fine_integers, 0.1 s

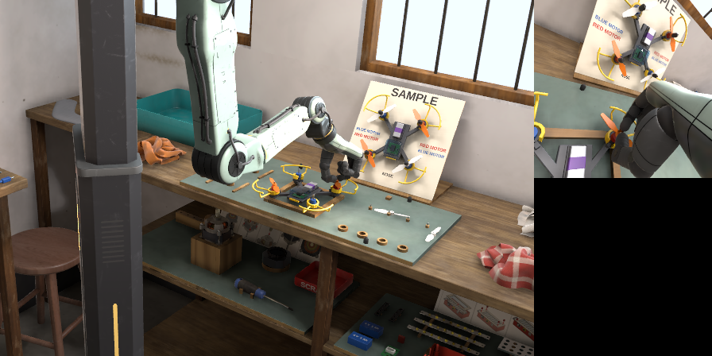R 520 283 64, 2 2 -100, 98 18 2, 0, tips 22 41 129, 25 65 131, 8 52 81, -13 50 72. Base. Camera -202 -1378 838, 27 88 -40, 96 -27 6
52014,28280,6359,20060,24140,399,0,2228,4084,12918,2475,6499,13121,825,5225,8121,-1335,5038,7240,0,0,0

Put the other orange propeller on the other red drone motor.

52073,28202,5849,20064,24136,411,0,2273,4397,12789,2588,6207,12967,824,5259,8078,-1333,5036,7250,0,-3,-1
